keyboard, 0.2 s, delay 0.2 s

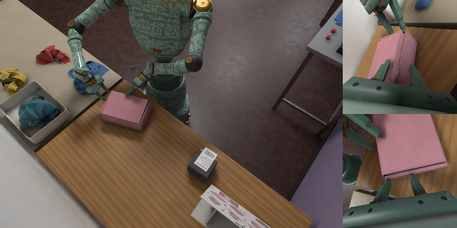R -399 1243 854, 46 88 -14, -30 0 -95, 49. L -259 1244 866, -69 57 -45, 19 74 64, 52. Base. Camera 1334, 0 86 50, 100 0 0

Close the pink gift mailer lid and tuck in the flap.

R> x1 L> f3 x1
